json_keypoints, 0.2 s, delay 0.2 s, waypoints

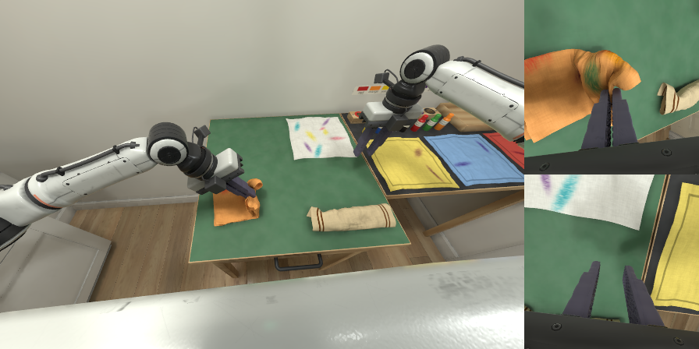R 502 -377 903, 1 0 -100, -2 -100 0, 34. L 394 4 878, 4 -51 -86, 6 -85 52, 4. Base. Head -6 54. Camera 142 -7 1322, 58 -6 -81, -10 -100 0
{"right": {"points": [501.6, -376.9, 1022.6, 502.9, -350.1, 902.5, 502.0, -404.1, 902.6]}, "left": {"points": [389.8, 66.2, 980.7, 395.1, -5.8, 884.1, 393.6, 14.6, 871.8]}, "base": [0.0, 0.0, 0.000], "head": [-0.098, 0.949]}

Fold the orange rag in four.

{"right": {"points": [500.5, -376.2, 1022.4, 502.8, -349.8, 902.2, 501.9, -403.8, 902.5]}, "left": {"points": [388.0, 88.0, 972.5, 394.0, 8.5, 882.2, 392.8, 24.5, 870.3]}, "head": [-0.101, 0.949]}
